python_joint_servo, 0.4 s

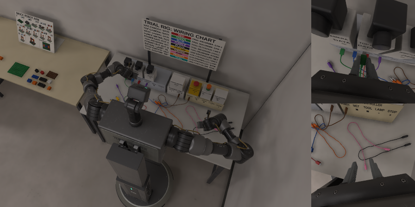R joints 30 65 -47 131 -71 -36 111, 390 -342 209, 34 16 -93, 42 -91 0, 36. L joints 49 41 -59 87 -56 -44 107, 630 312 175, 50 -1 -86, -1 -100 0, 17. Torso joints 927. Base. Camera -403 -300 1874, 44 18 -88, 36 -93 -1
right.servo_j([0.518, 1.139, -0.827, 2.291, -1.234, -0.629, 1.937])
right.gripper.move(0.036)
left.servo_j([0.863, 0.712, -1.031, 1.520, -0.985, -0.763, 1.867])
left.gripper.move(0.017)
torso.move(0.927)
base.move(0.000, 0.000, 0.000)

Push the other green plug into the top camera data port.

left.servo_j([0.876, 0.697, -1.031, 1.471, -0.970, -0.745, 1.831])
left.gripper.move(0.000)
